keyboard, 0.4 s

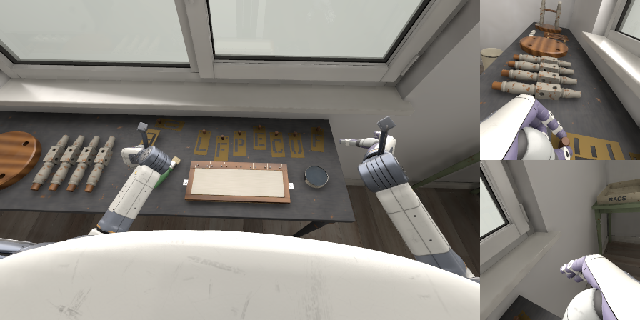R 381 482 356, -15 64 75, 98 0 19, 96, tips 15 -12 123, 21 106 124, 4 106 125, -13 107 122, -28 104 102. L -389 615 409, -15 68 72, 98 0 21, 3, tips 15 -33 124, 16 -57 125, 7 -44 64, -10 -41 57, -21 -41 51. Base. Head 4 60. Camera 1439, 0 87 50, 100 0 0

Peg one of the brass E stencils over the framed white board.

L> d23 r38 s4 e8 x3 little 0 -1 0
